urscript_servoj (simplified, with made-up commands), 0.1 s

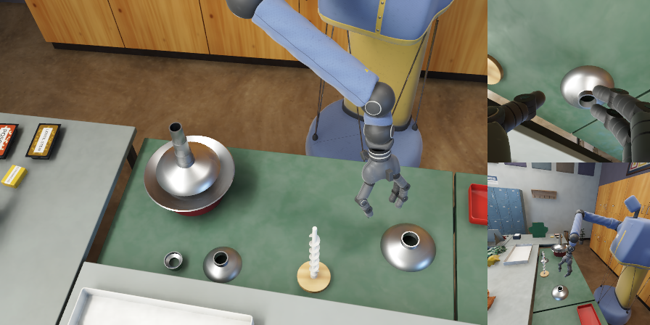R joints 105 -4 -115 92 -51 -1 41, 740 311 152, 23 24 -94, -82 56 -6, 67, tips 0 -46 176, 15 44 178, -15 44 178. Torso joints 653. Base. Camera 1595 496 1560, -46 -36 -81, -50 86 -10
servoj([1.8354, -0.0708, -2.0067, 1.6071, -0.8932, -0.0172, 0.7231])
rq_move(142)
set_thumb([0.000, -0.046, 0.176])
set_index([0.015, 0.044, 0.178])
set_middle([-0.015, 0.044, 0.178])
set_torso([0.653])
set_base([0.000, 0.000, 0.0000])

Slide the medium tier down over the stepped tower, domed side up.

servoj([1.8025, -0.1507, -2.0225, 1.5187, -0.8617, -0.0116, 0.6833])
set_thumb([0.000, -0.045, 0.176])
set_base([0.000, 0.000, 0.0003])
